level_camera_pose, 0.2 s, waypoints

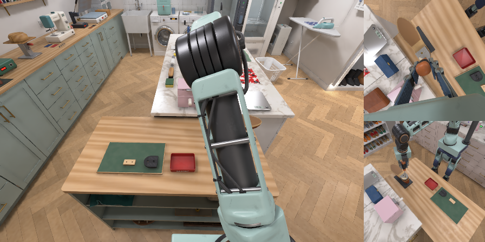R 171 432 621, 21 98 7, -38 15 -91, 32. Base. Camera 765, 0 69 72, 100 0 0
R543608405521598507462515409032 B500500500

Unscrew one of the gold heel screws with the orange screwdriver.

R543610405522597510481515403000
